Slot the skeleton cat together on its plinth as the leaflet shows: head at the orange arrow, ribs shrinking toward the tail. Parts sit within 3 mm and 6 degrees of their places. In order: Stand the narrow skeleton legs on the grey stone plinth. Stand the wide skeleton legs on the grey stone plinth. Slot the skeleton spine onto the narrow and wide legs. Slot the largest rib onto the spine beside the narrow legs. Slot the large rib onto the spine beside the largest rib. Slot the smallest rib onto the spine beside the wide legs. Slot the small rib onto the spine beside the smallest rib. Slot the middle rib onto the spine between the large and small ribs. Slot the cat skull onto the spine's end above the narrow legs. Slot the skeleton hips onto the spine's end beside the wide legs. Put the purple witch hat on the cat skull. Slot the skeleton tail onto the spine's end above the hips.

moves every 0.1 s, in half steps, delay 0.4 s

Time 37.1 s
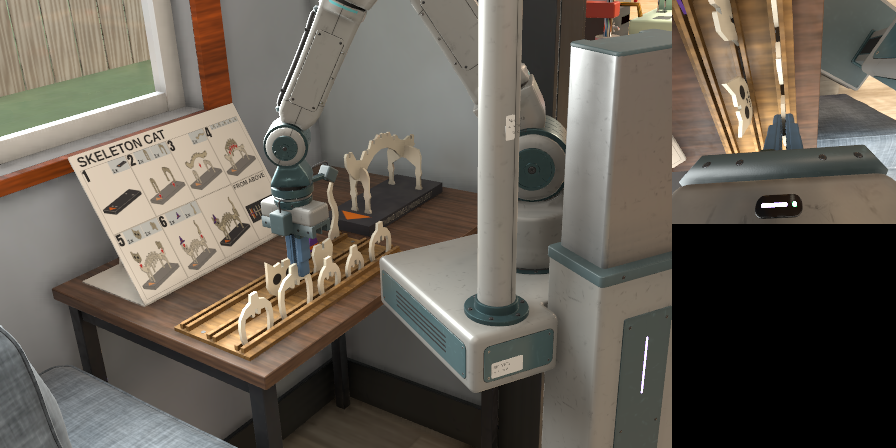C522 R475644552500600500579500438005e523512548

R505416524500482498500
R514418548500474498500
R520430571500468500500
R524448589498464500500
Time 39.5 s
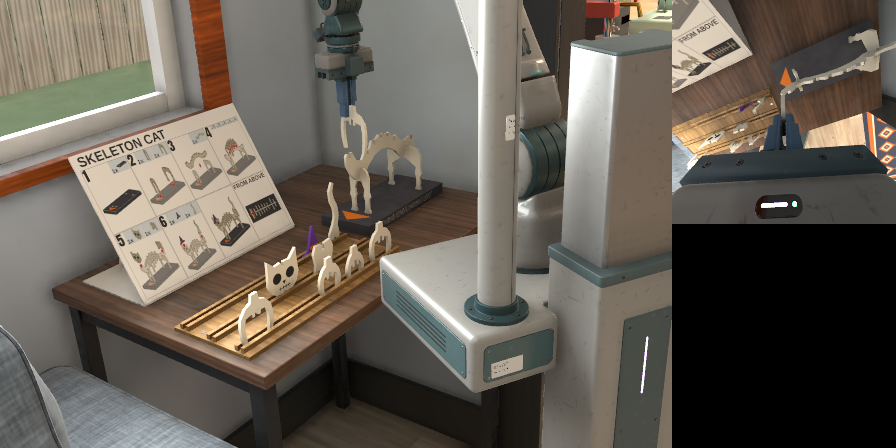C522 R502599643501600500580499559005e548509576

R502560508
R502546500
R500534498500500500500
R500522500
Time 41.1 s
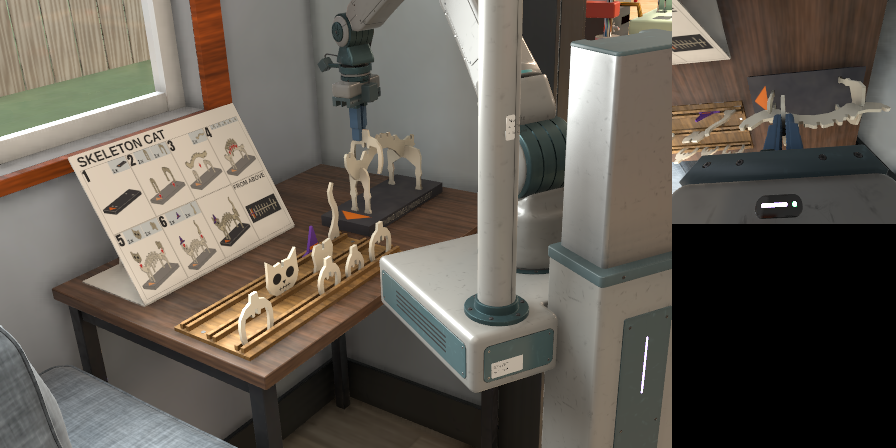C522 R507618660501600501562499578005e545520592

R500512500
R500512500
R500512500
R500510500
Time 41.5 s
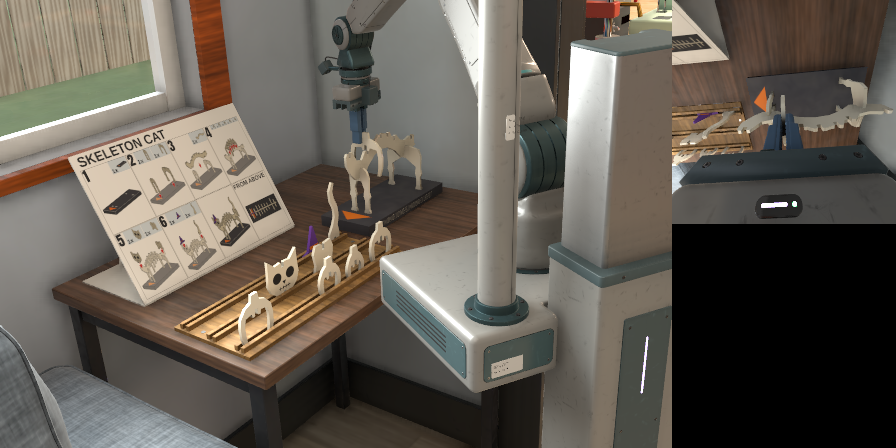C522 R507620660501600501562499578005e545520593

R502510500
R502512500
R500512500
R500510500
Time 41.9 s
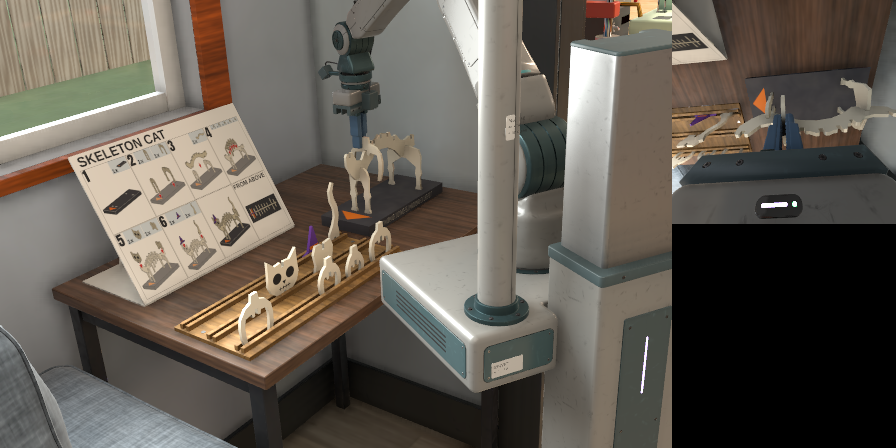C522 R507623660501600501562499578005e545521594

hold
hold
hold
R500502500500500500510
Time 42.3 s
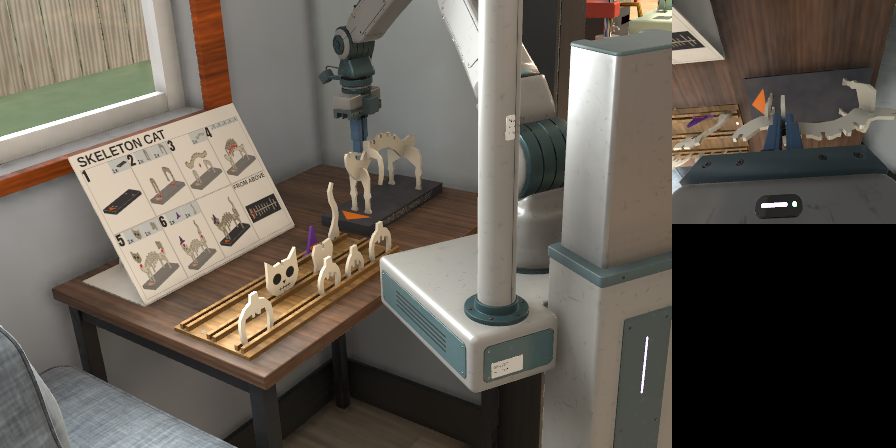C522 R507625660501600501562499578005e544522595

R500502500500500500509
hold
hold
R500486498
R500464498500498500500
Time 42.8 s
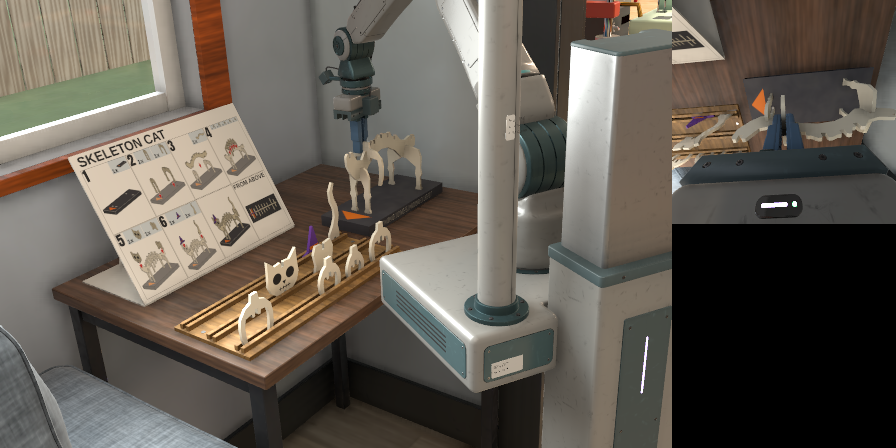C522 R507625660501600501562499578015e544522595

R493442485500490500500
R486432462500482500500
R474442432500474500514
R466468409500468500500
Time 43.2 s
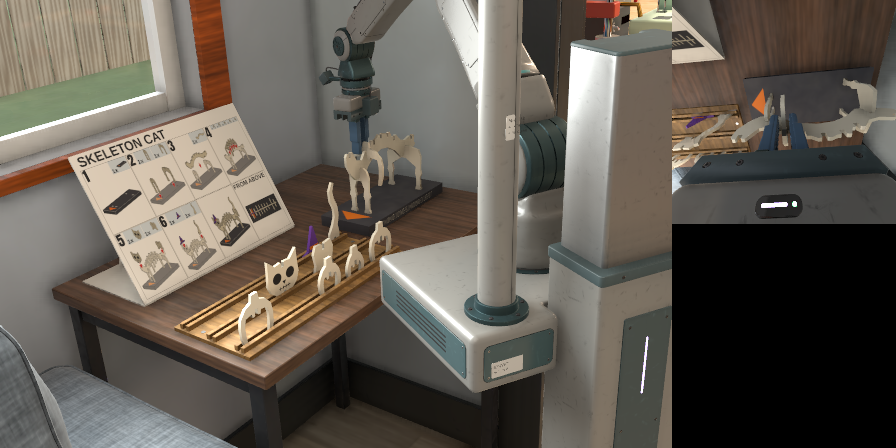C522 R507625660501600501562499578014e544522595

R463494395500466500500
R463510393498464500500
R463514393498464500500
R463516393500466500500
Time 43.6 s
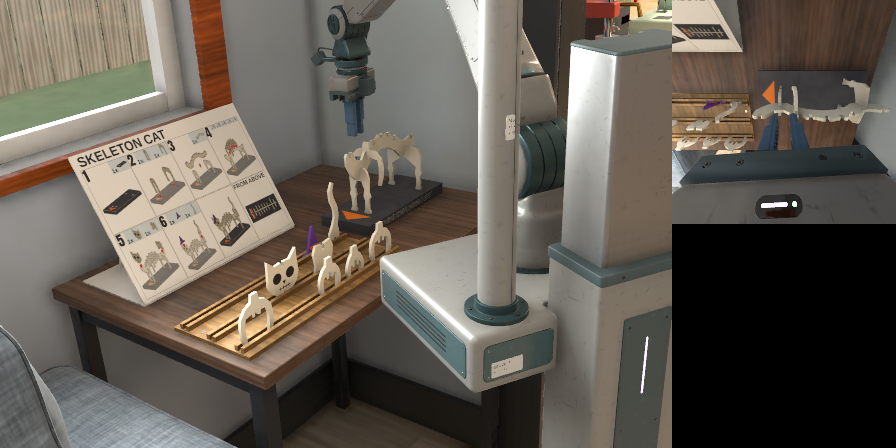C522 R504612653501600501552499585027e547515586

R461518394500466500500
R461518394498464500500
R463518395498464500500
R463516393500466500500
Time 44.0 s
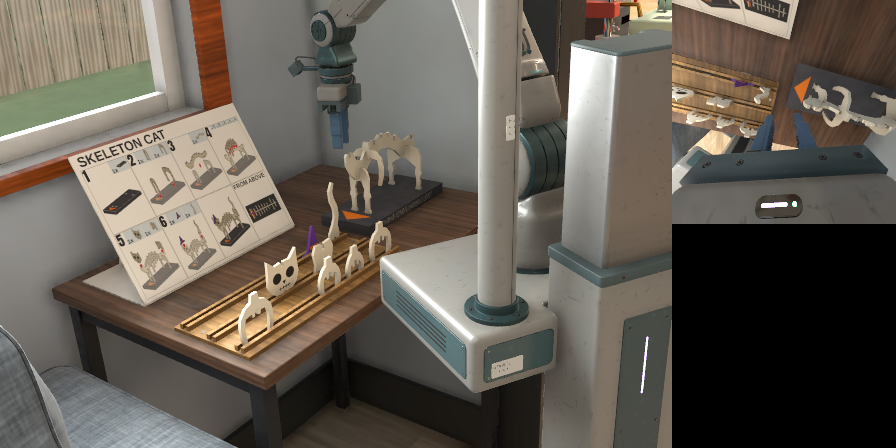C522 R495613631500600501529499596028e547510576

R463516393500466500500
R463516393498466500500
R463518395498466500500
R463518393498464500500
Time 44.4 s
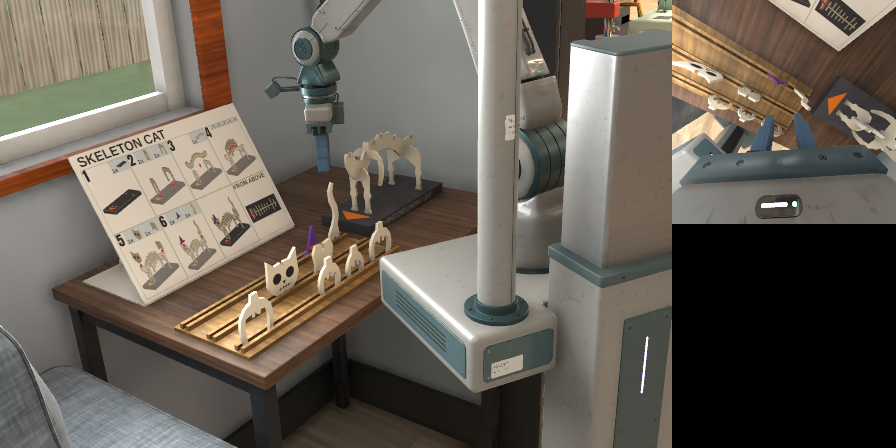C522 R487617609500600501503499600028e546507568

R461518394498464500500
R463516393500466500500
R463518395500466500500
R463518393498466500500
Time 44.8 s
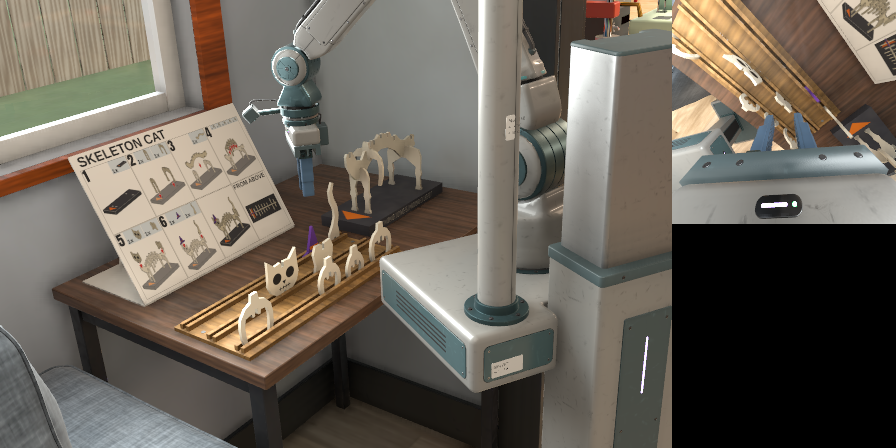C522 R478621586500600501479499598028e542506563

R463518393498464500500
R463516395498464500500
R464520399498466500500
R468528409500470500500
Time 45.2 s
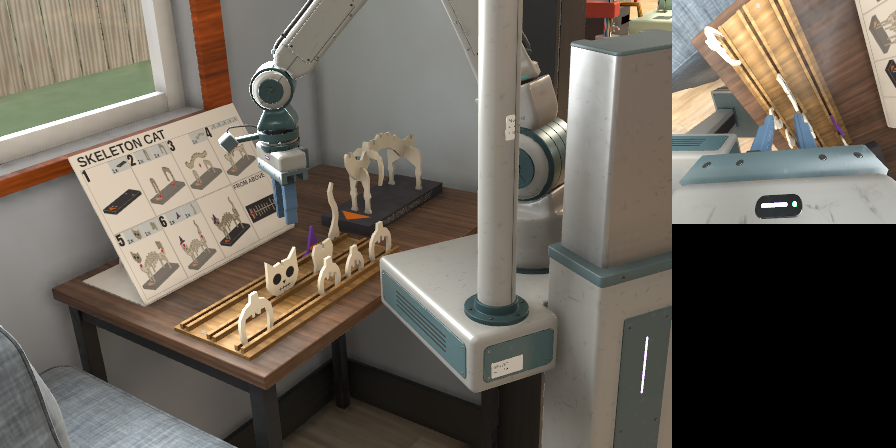C522 R470625564500600501454499589028e535508560

R473538426500474500500
R482546449500480500500
R491546473498488500500
R496538489498494502500
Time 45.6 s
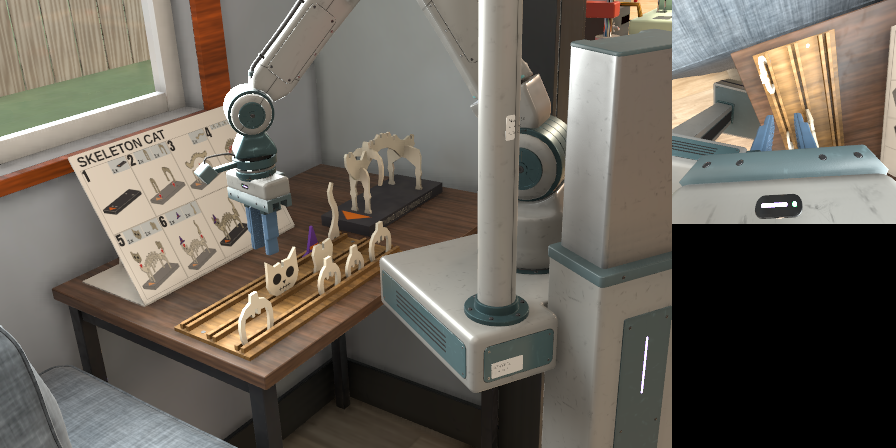C522 R461629542500600500433500574028e525512557

R500528498
R502518500
R502510502500500500500
hold
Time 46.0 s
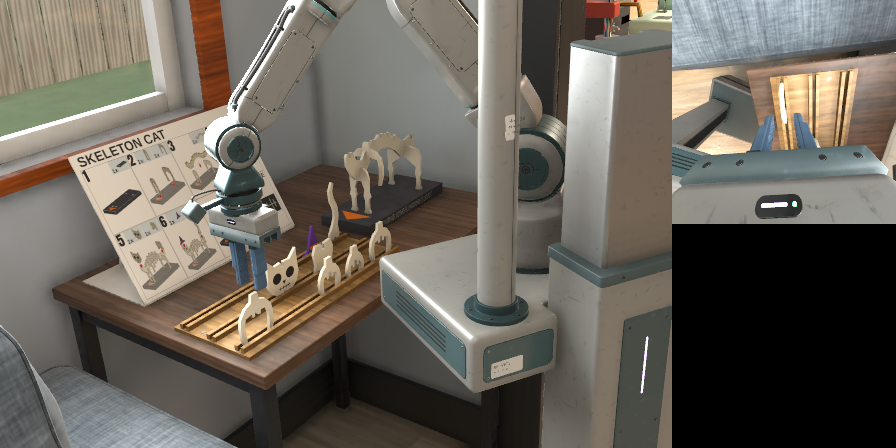C522 R457638530501600500423501563028e514518555

R500500500
hold
hold
R502500500500500500490
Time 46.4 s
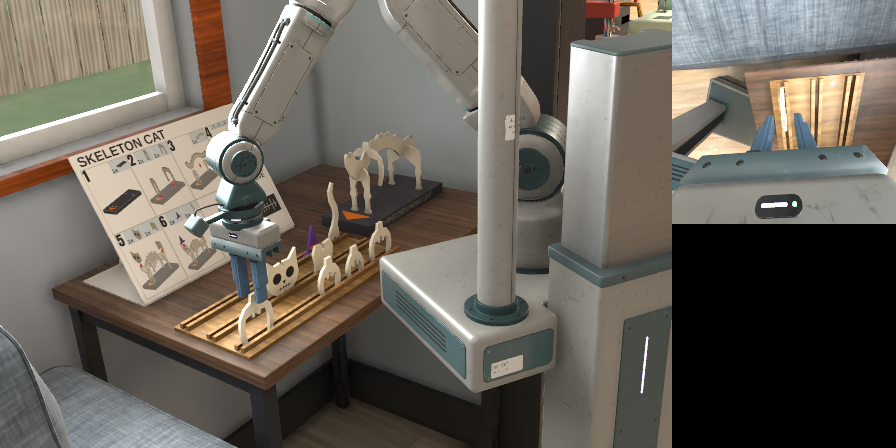C522 R457642530500600500422500562028e512520554

R502500498500500500472
hold
hold
hold
R500496500
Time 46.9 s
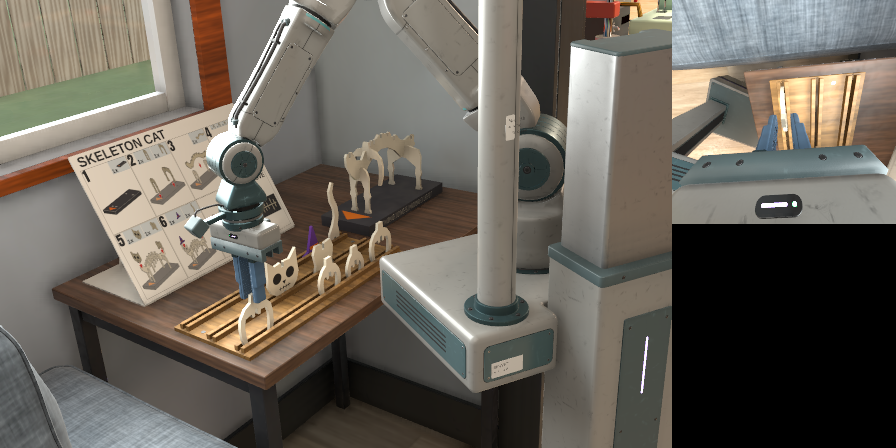C522 R457642530500600500422500562006e512520554

R500476502
R503452506500504500500
R508430521500512500500
R516420542500520500500
R528428568500526500500
R535444587500530500500
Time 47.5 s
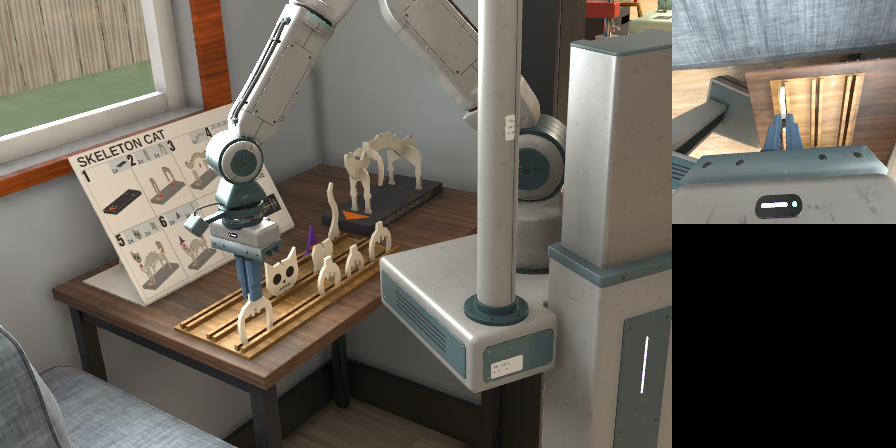C522 R457640530500600500422500562005e513519554

R537460597500532498500
R540468600500532498500
R540474602502532500500
R543474604502532500500
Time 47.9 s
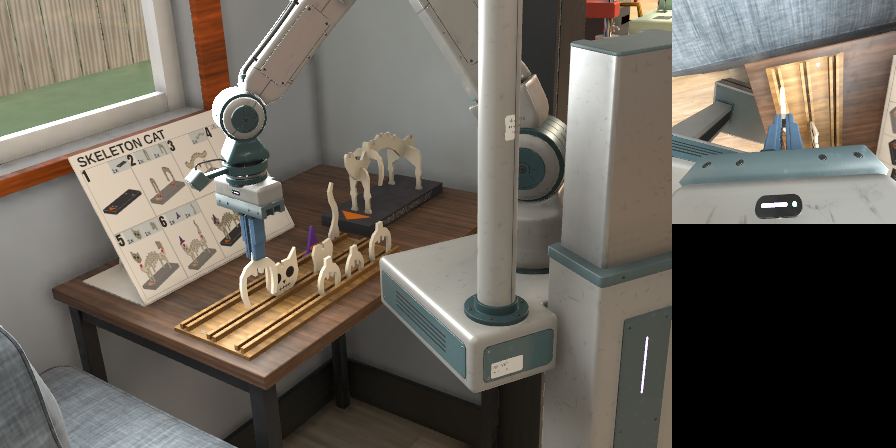C522 R460625538500600500431500572005e526511555

R541474604502532500500
R541476604500534500500
R540476602500534500500
R542476602502532500500
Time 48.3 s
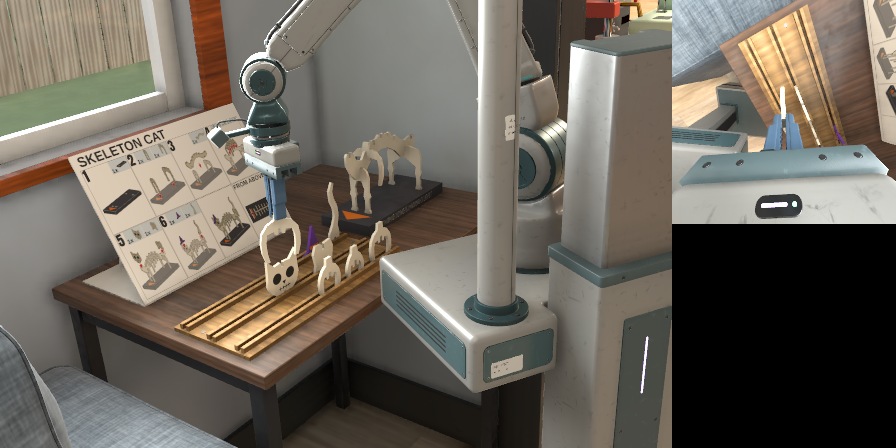C522 R468618556500600500447500585005e539506557

R543476604502532498500
R541474604502534500500
R541476604500534500500
R540476602500532500500
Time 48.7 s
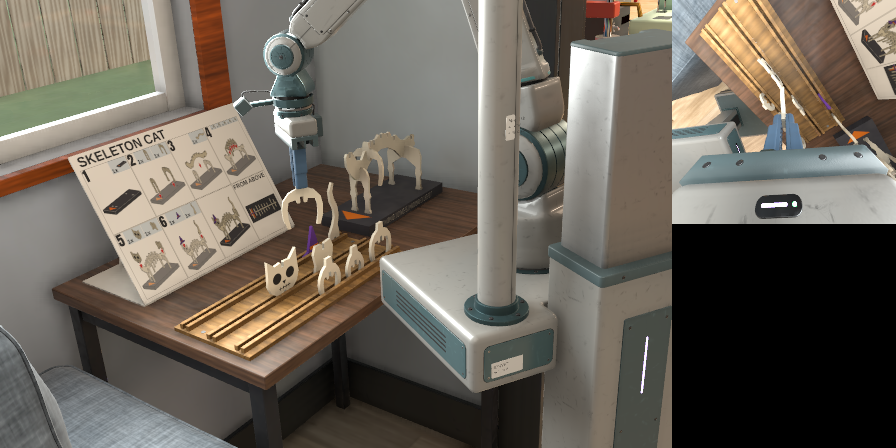C522 R477613577499600500469500595005e547504558

R541476604500532500500
R541476604502532500500
R543476604502534500500
R543476604502534500500
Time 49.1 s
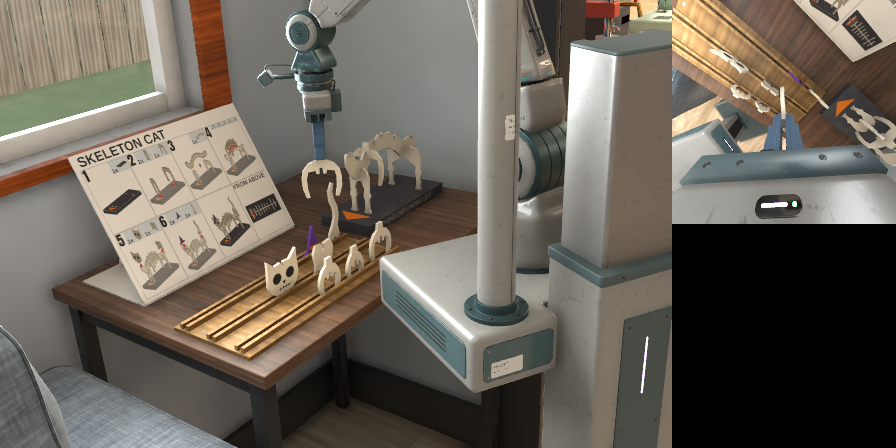C522 R488607602500600500496500600005e551503561

R543476604500532500500
R541476604500532498500
R541480604502532498500
R540488602502532500500
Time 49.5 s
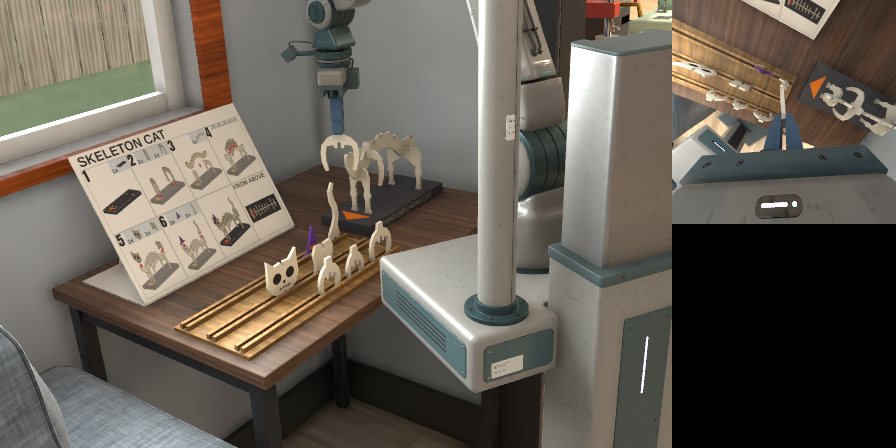C522 R497602623500600501520499598005e552505567

R539508592502530500500
R534528581500528500500
R521546553500520500500
R511554526502514500500
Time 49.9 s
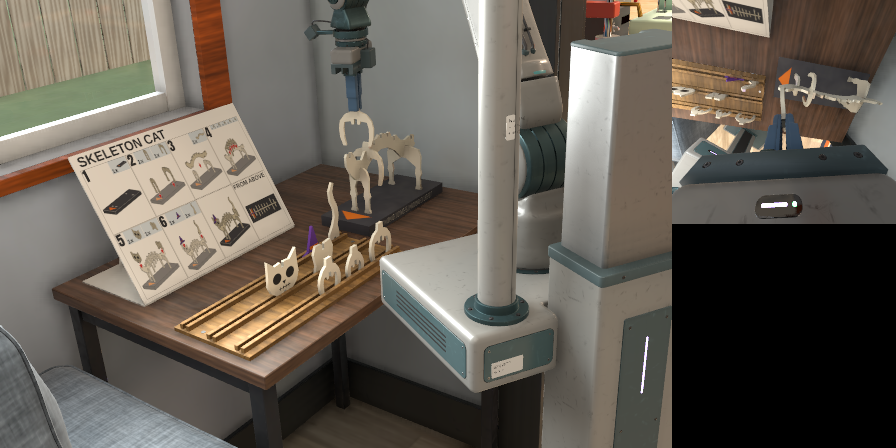C522 R506597645501600501543499590005e552509576

R504546507
R500534502
R500524500
R500514500
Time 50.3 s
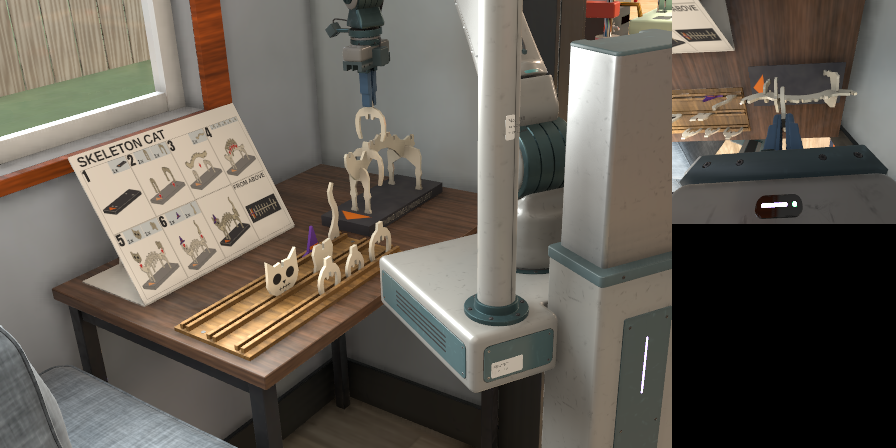C522 R513602662501600500559499580005e551515587

R500506500
hold
hold
hold
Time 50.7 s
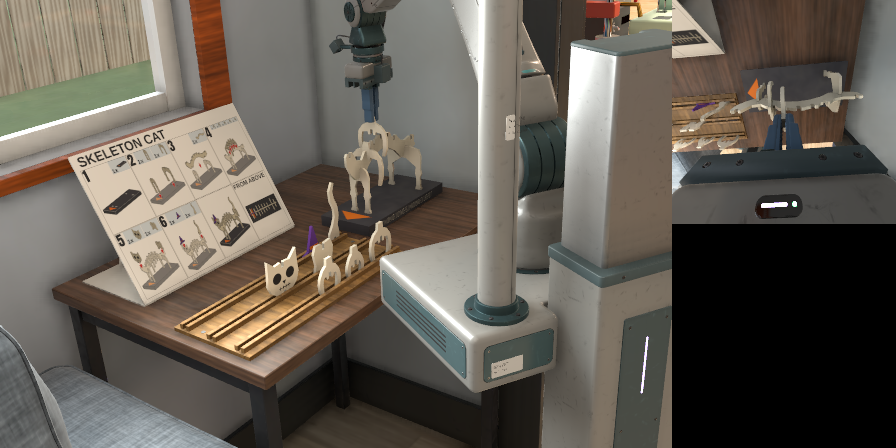C522 R514610663501600501562498579005e549517590

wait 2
R502502500
R502506500
R500510500
R500512500
R500512498
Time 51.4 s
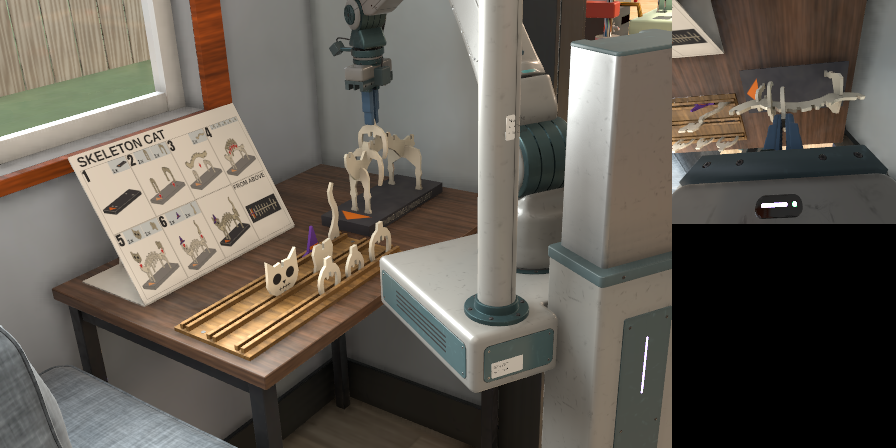C522 R514611663501600501562498579005e549517590

R502510500
R500510500
R500512500
R500512500
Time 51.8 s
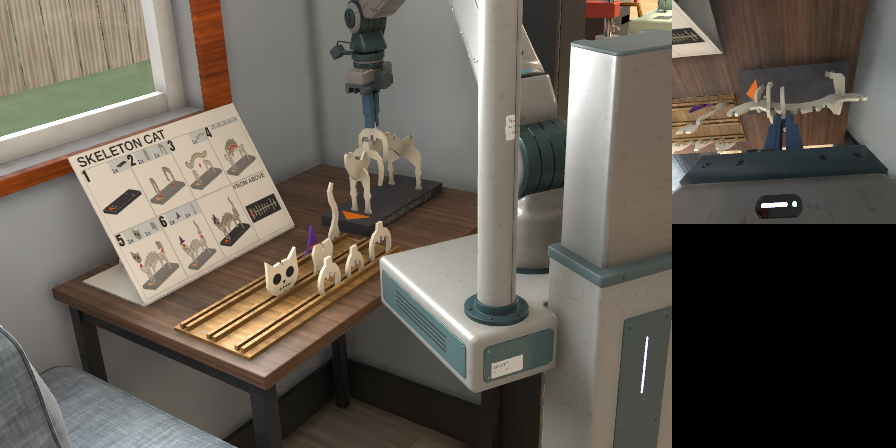C522 R514613663501600501562498579005e549517591

R500512500
R500512500
R500512500
R500510500
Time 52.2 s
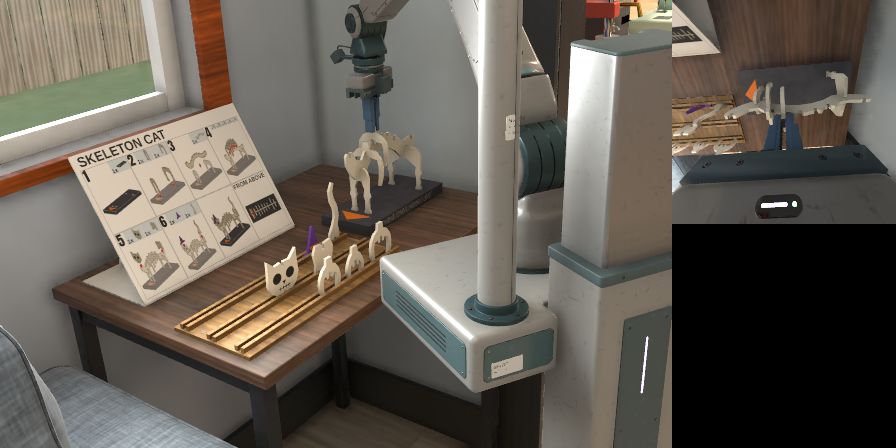C522 R514615663501600501562498579005e549518592

hold
hold
R502502500500502500510
R502502500500502500508
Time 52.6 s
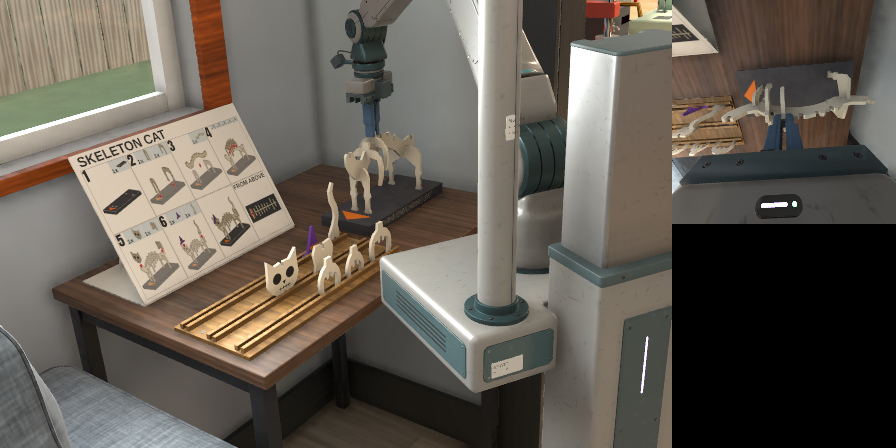C522 R514617663501600501562498579005e549519593

R500502500
hold
R500496500500498500500
R499476496500494500500
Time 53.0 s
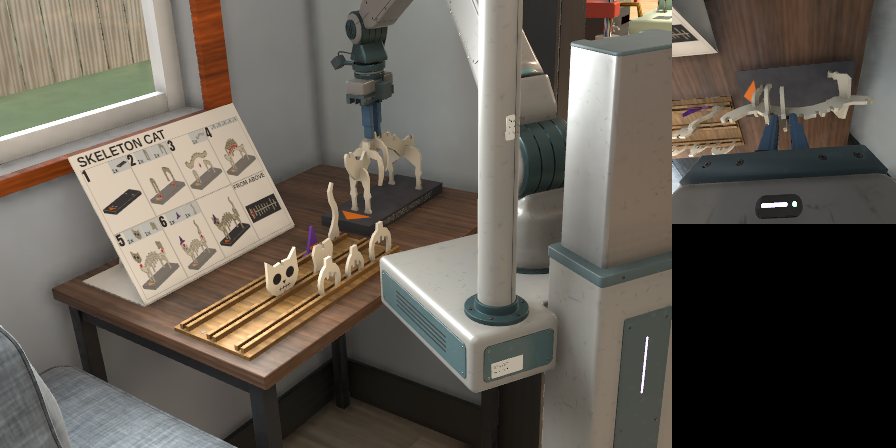C522 R514618663501600501562498578015e548519593

R497458486500488500515
R492464461500476502500
R488484437498466500500
R483504424498462500500
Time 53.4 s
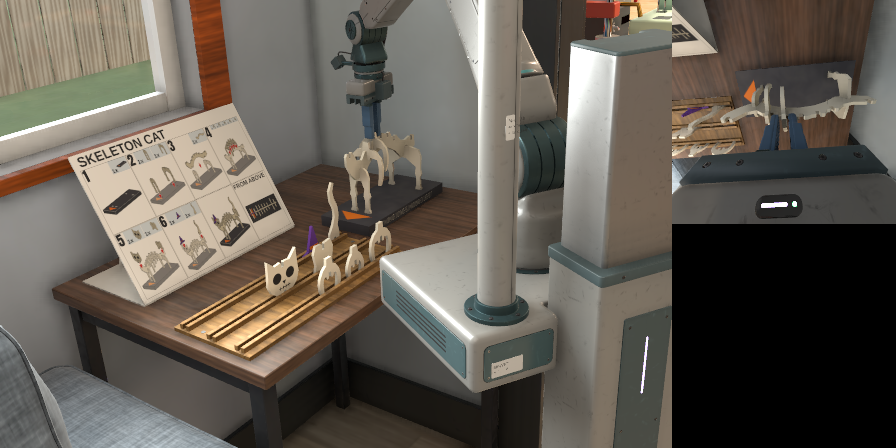C522 R514618663501600501562498579013e548519593

R483518422500462500500
R485526422500460500500
R485526422500460500500
R485526422498460500500
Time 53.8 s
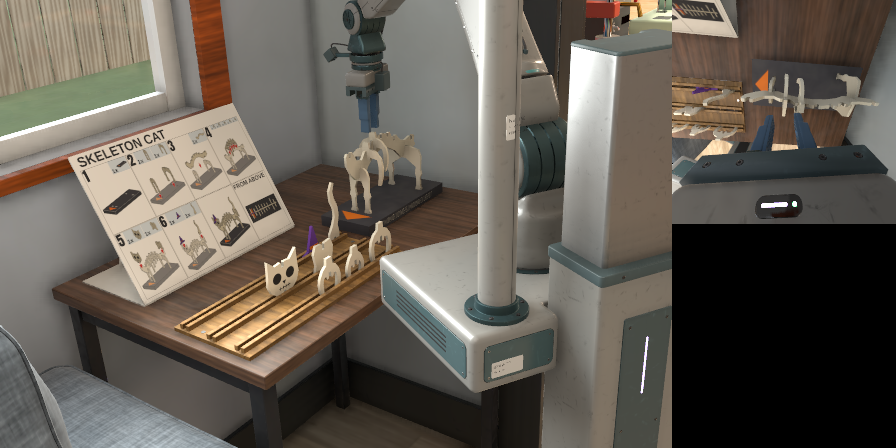C522 R512612653501600501545499589028e551514586

R485526422498462500500
R485528422498462500500
R485528422500460500500
R485528423500460500500
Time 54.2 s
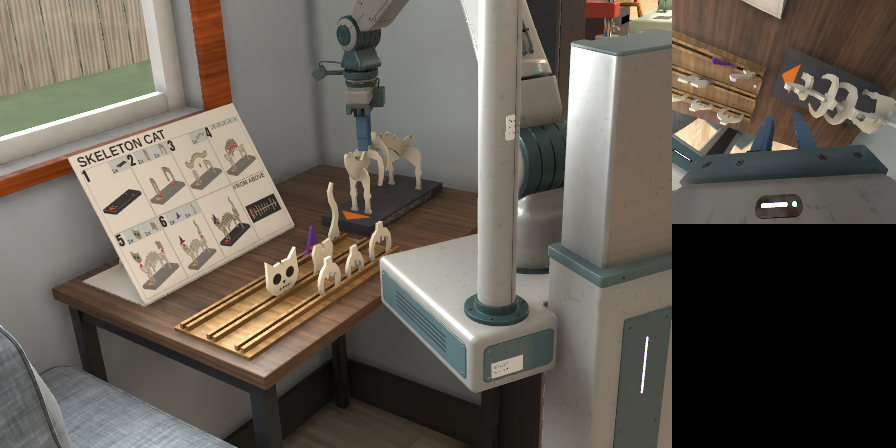C522 R508617637500600501518499598028e552510579

R487528423500462500500
R485528423498462500500
R485526422498460500500
R485526423498460500500
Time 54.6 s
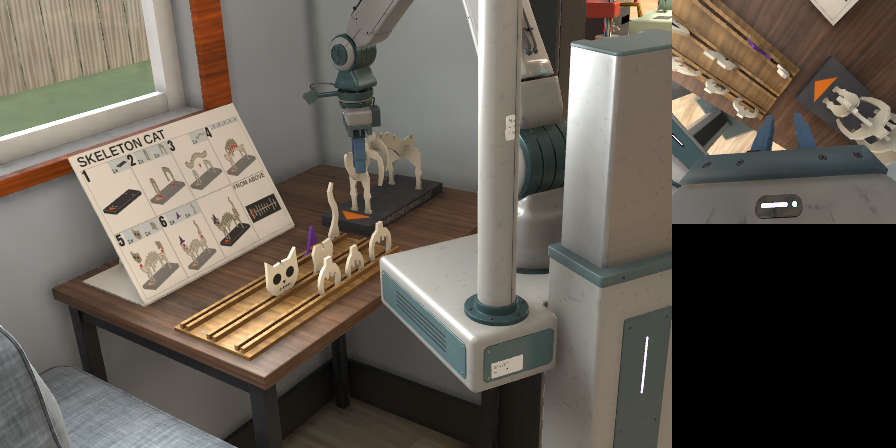C522 R505623620500600501489499599028e552508574

R485528422500460500500
R485530422500460500500
R485530423498462500500
R488538427498462500500
